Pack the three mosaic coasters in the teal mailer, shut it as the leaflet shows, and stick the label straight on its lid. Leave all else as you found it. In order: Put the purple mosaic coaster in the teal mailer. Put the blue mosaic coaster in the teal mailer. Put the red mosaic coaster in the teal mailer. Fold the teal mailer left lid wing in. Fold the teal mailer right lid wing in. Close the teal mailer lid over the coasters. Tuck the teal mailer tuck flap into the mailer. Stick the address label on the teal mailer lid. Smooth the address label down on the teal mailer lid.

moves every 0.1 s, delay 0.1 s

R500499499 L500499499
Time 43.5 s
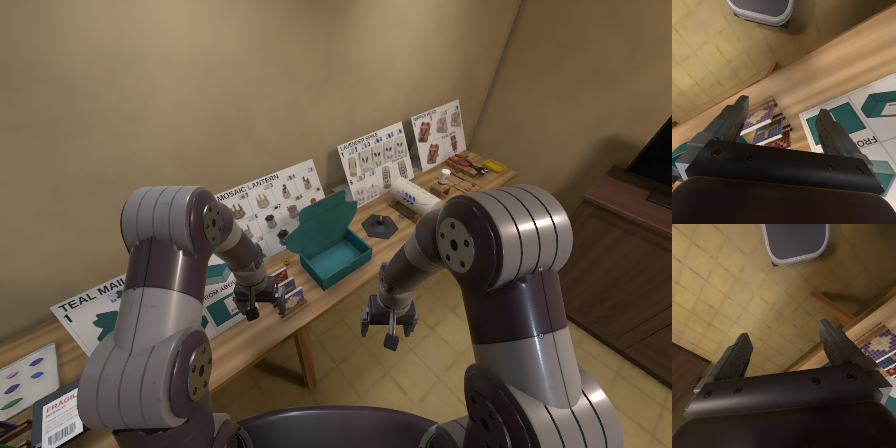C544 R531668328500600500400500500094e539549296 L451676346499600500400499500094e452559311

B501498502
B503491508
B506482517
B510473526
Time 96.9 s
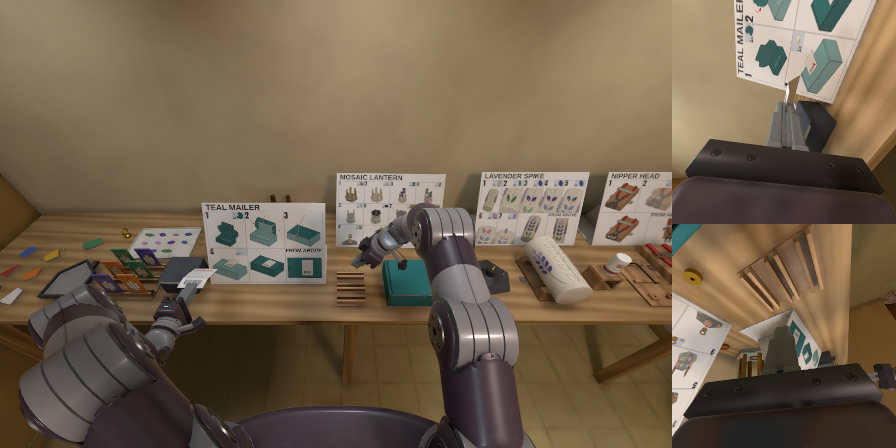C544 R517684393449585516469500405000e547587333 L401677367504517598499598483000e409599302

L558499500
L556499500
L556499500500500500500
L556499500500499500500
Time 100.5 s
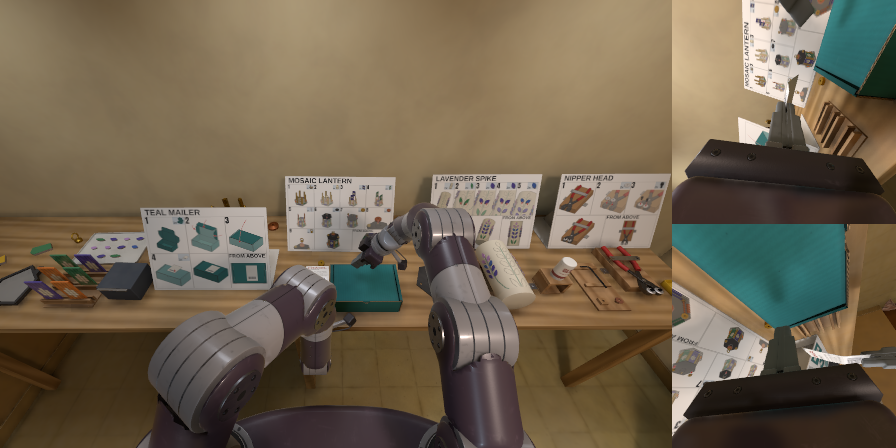C544 R516684393449585516469500405000e545587333 L488677369499517598500599483000e486599308

B505454499
B504464499
B503476500
B502488500
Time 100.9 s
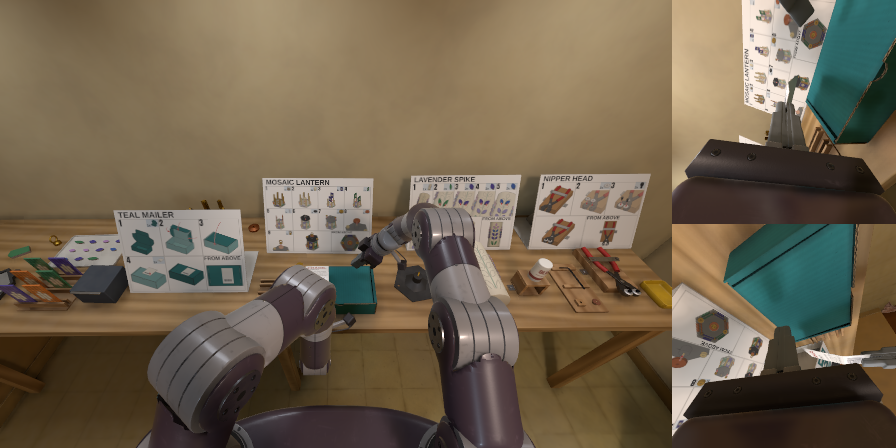C544 R516684393449584516469499405000e545587333 L488677369499517598500599483000e486599308

hold
hold
hold
hold
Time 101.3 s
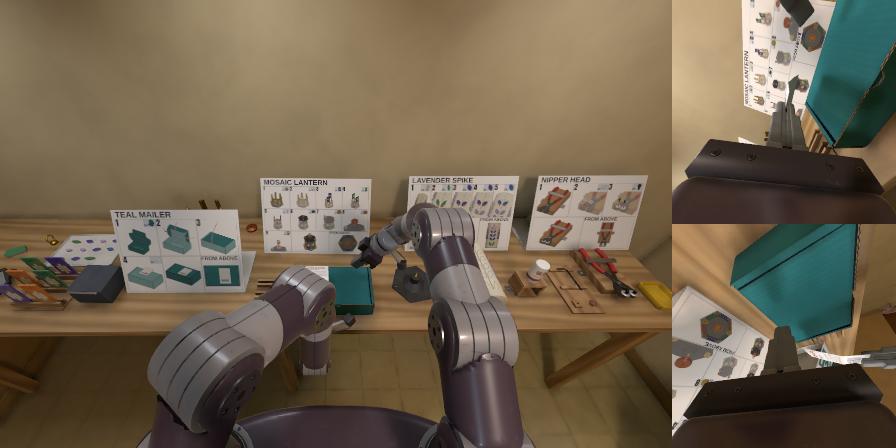C544 R517684393449585516469500405000e547587333 L489677369499517599500599483000e488599308

hold
hold
hold
hold
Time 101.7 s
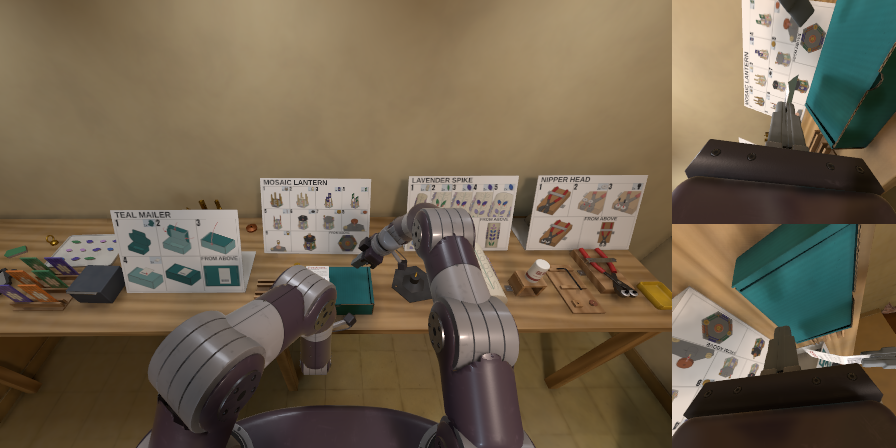C544 R517684393449585516469500405000e546587333 L489677369499517599500599483000e487599308

L517505504
L534511510
L539515510
L532518507
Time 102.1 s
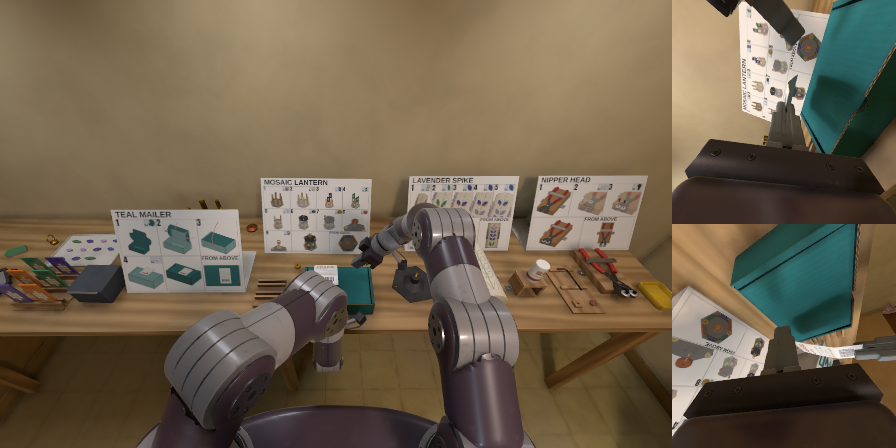C544 R517684393449585516469500405000e546587333 L500681372499517599500599483000e494604307

L519519503499501499500
L507518500
L501518498
L500518497
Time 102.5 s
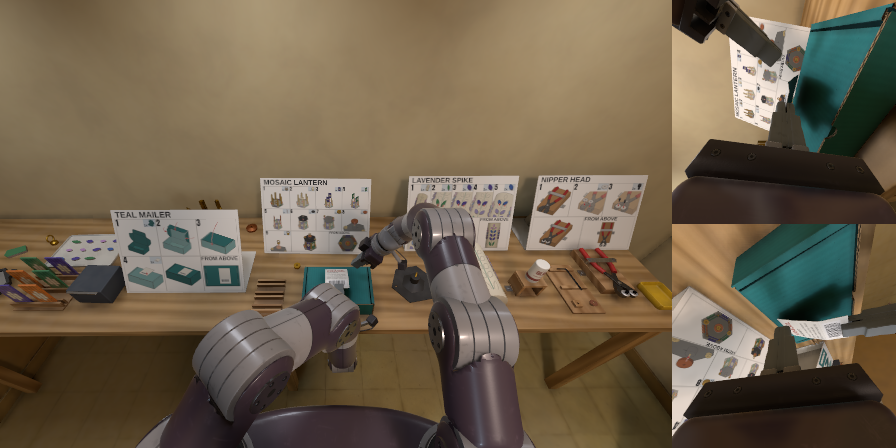C544 R517684393449585516469500405000e547587333 L505689373499517598500598483000e497612307

L500518497
L499516497
L499510498
L499504499
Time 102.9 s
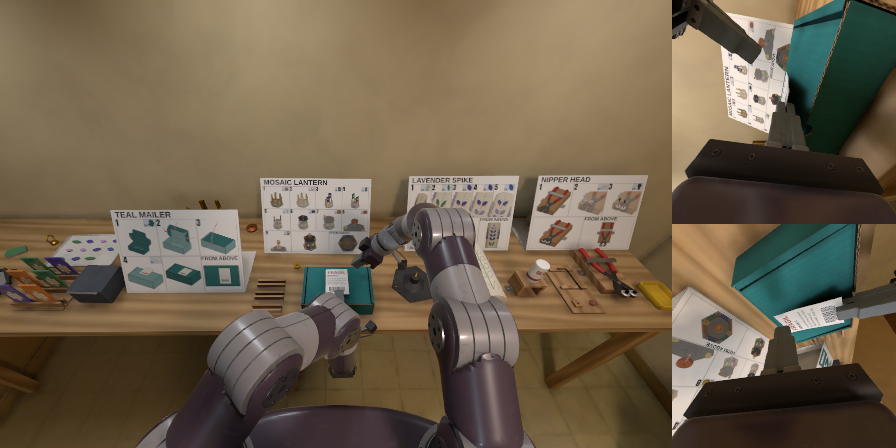C544 R517684393449585516469500405000e546587333 L505696372499517598500598483000e498618307

L499501499
hold
hold
R481508501 L501497497500501500500
R463517503500499500500 L501495495500502500500
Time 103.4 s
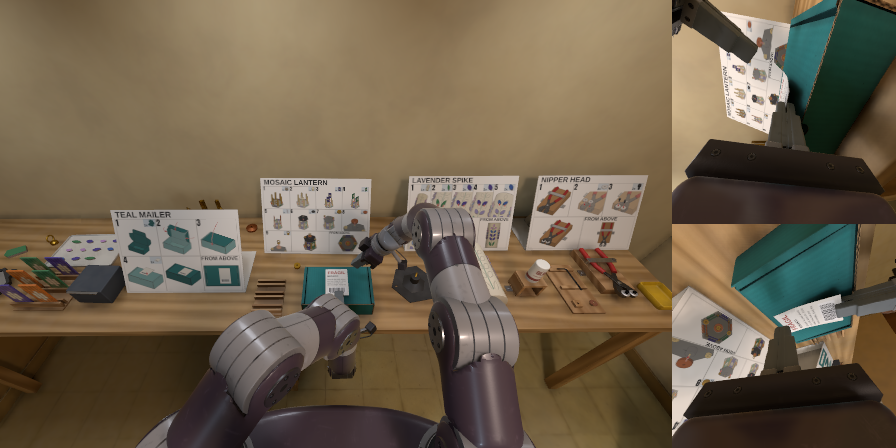C544 R516685393449585516469500405000e545589334 L505696372500518598500598482000e498618307

R459521503500498499500 L500495496500502500500
R466522502
R480521501
R492519500 L500499500501500500513
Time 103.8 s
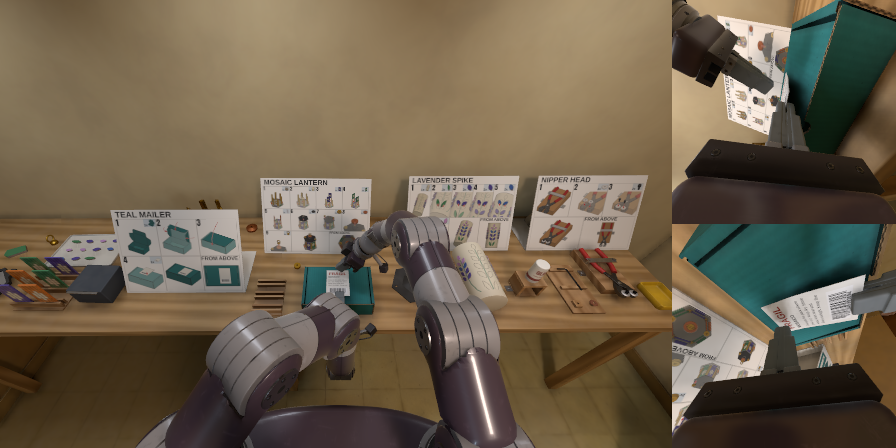C544 R501694394450585515471499404000e537598336 L505695371502518598500598482000e498617306

R499511499
L500499499
hold
L498499497
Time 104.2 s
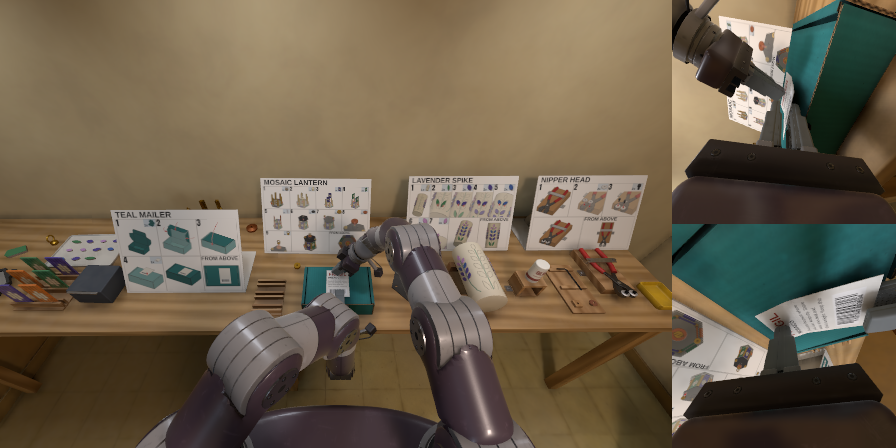C544 R500697395449585515471500404000e537600337 L505695372502517599500599483013e498618307

R500503498500500500500 L490496486499500500500
R500502498 L479491477498500500513
R500496498 L466487481496499500500
R500490495 L456483491494499500520
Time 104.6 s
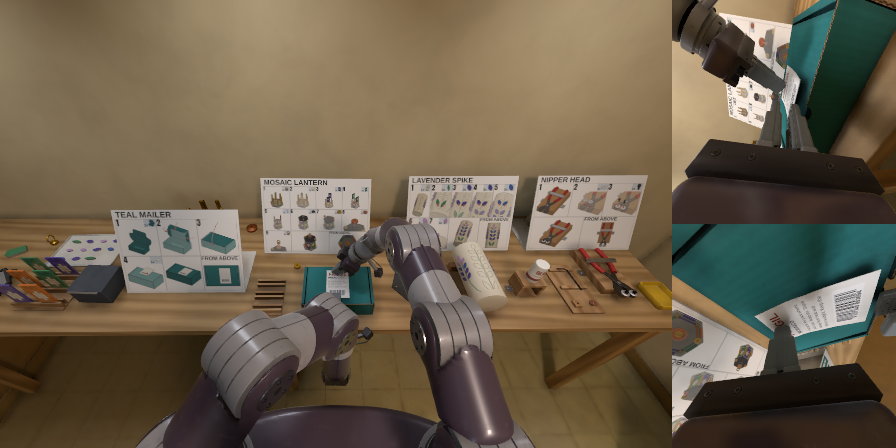C544 R500697395449585516471500404000e537600337 L499693366502520598500598480026e494612306

R499490481 L451482496493499500500
R500496467 L449481496492499500511
R500505472 L449481495492499500500
R500511488 L450481495493499500511
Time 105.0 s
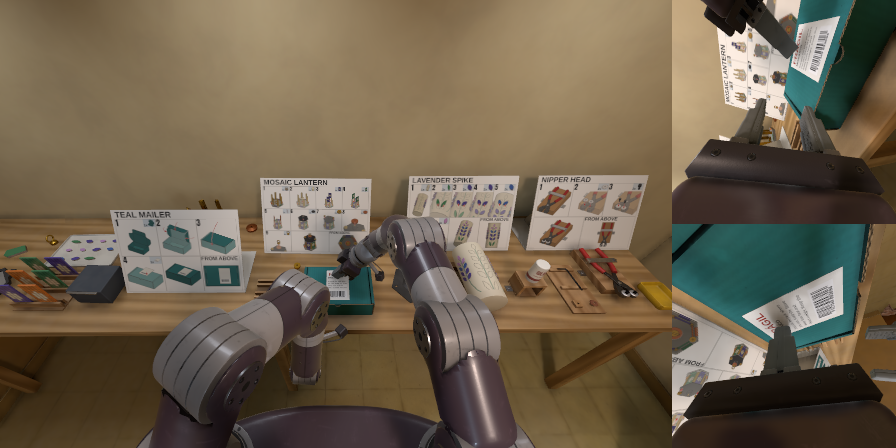C544 R501695386449585516471500404000e536592333 L479685363501531595500595469049e478598311

R500510497 L451482496493498500500
R500502500 L454483497493498500500
R500495499 L471489498495499501500
R500490496 L489495499
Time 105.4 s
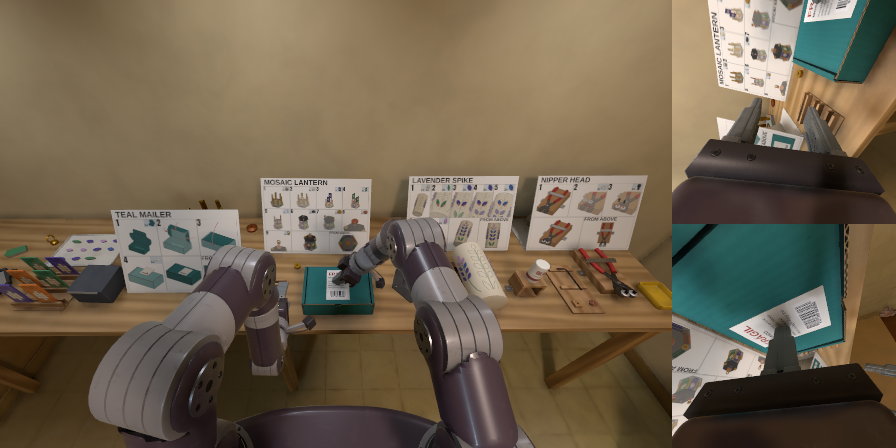C544 R501698385449585515471500404000e537594334 L460678362500540592501592460060e460586312

R501490481
R502495466
R501505472
R500512487
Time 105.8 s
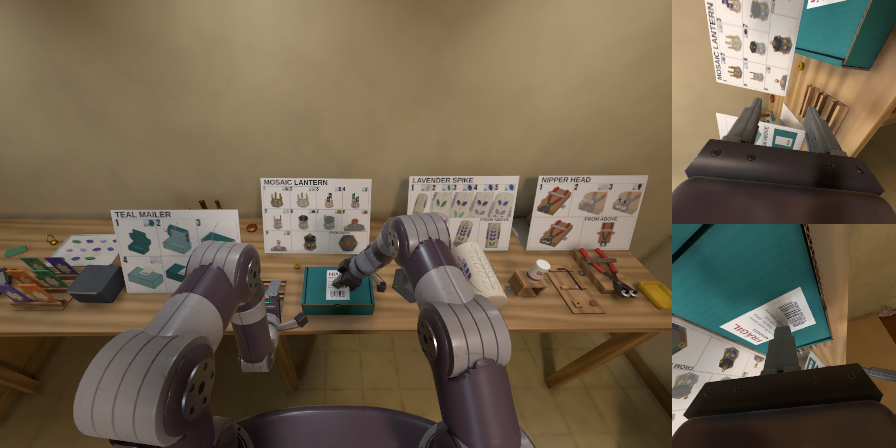C544 R501695377450585516471500404000e536588330 L459678362500541591500591459060e459586312

R500511497
hold
hold
hold
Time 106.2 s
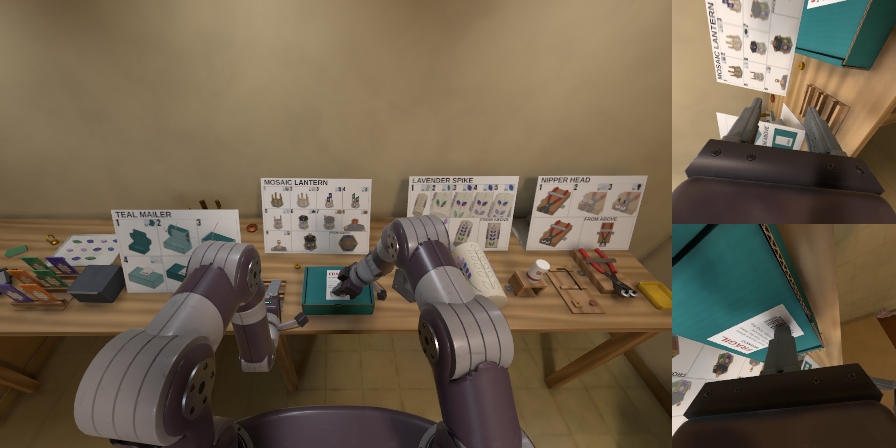C544 R501698376449585515471500404000e536590331 L459678362499541591500591459060e460586312

hold
hold
L501500500
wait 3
R504481500500500500510
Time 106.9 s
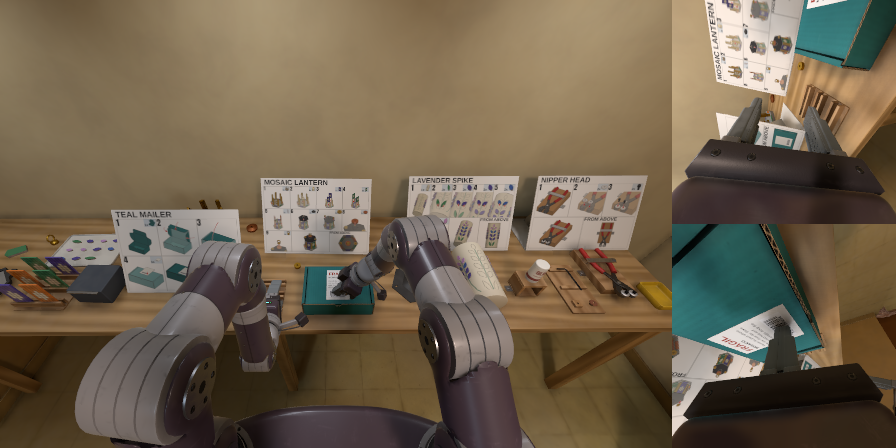C544 R501698375449585515471500404000e536590331 L459678362499541591500591459060e460586312

R509463499500500500522
R522458498
R534466495500500500519
R542470495
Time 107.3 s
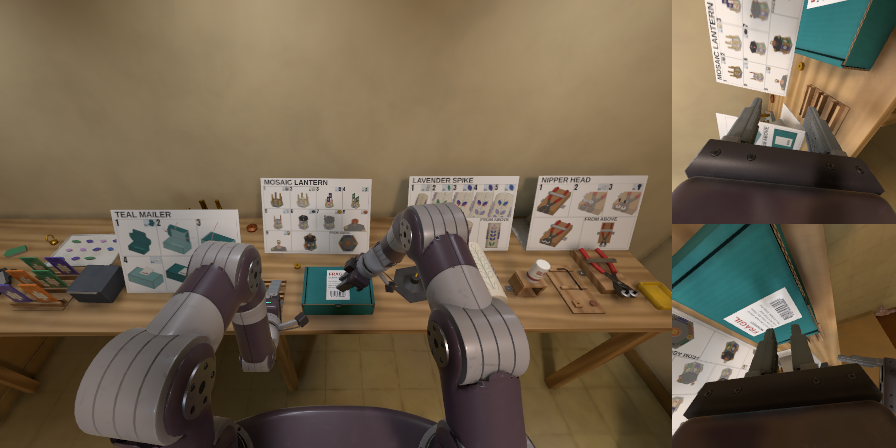C544 R509684375449585516471500404041e542577327 L459678362499541591500591459060e460586312

R544472494500500500519
R543474494
R540475495
R526484497 L500499499
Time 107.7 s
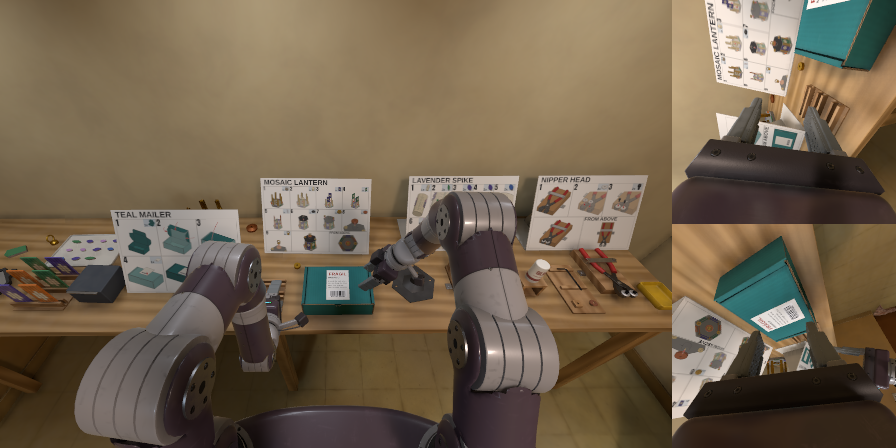C544 R527673373449585517470501405060e553568321 L459678362499541591500591459060e460586312

R510494498
hold
hold
hold
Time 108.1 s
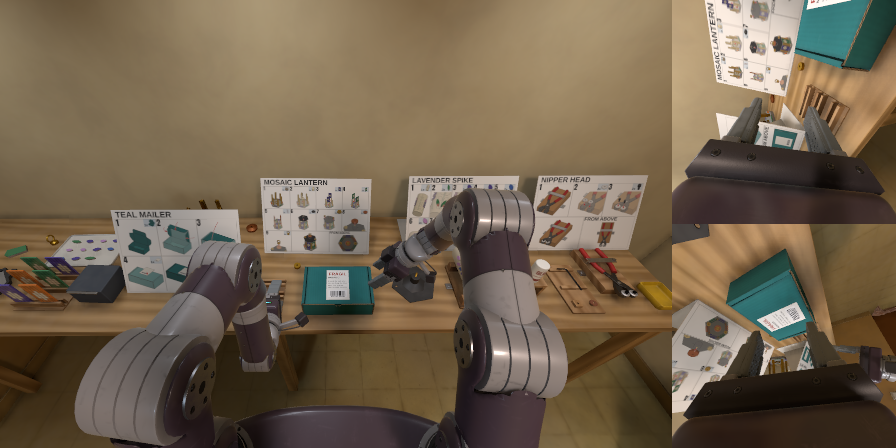C544 R530671373449585516471500404060e554568321 L459678362499541591500591459060e460586312

hold
hold
hold
hold
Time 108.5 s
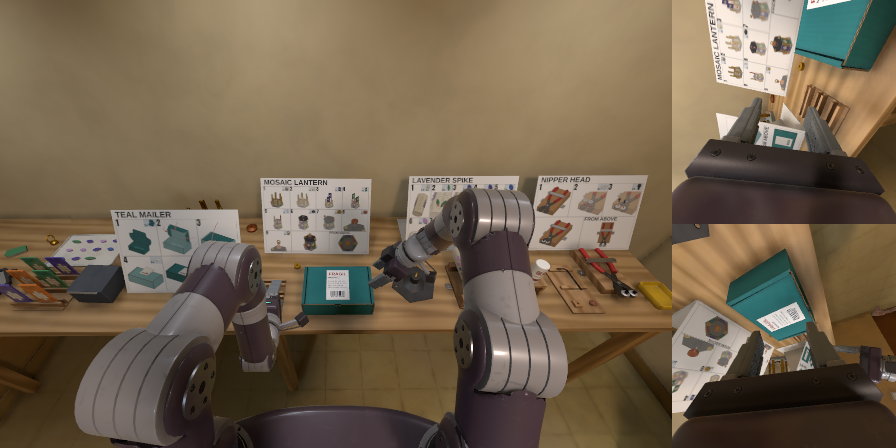C544 R530671373449585516471500404060e554568321 L459678362499541591500591459060e460586312

hold
hold
hold
hold
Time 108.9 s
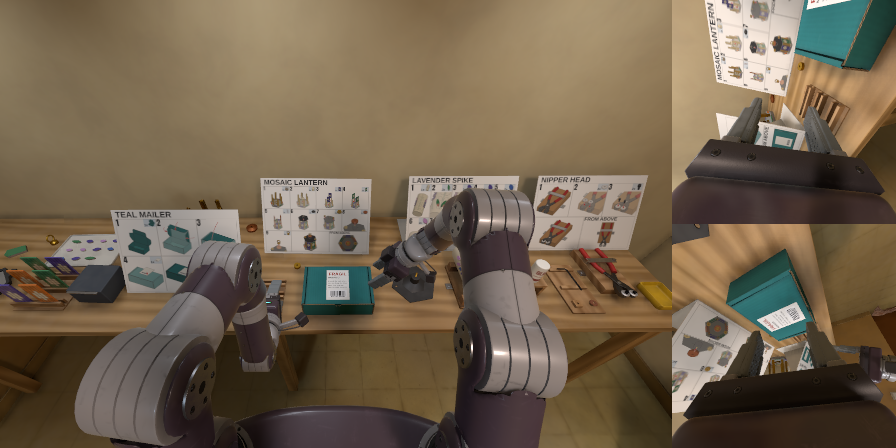C544 R530671373449585516471500404060e554568321 L459678362499541591500591459060e460586312

done
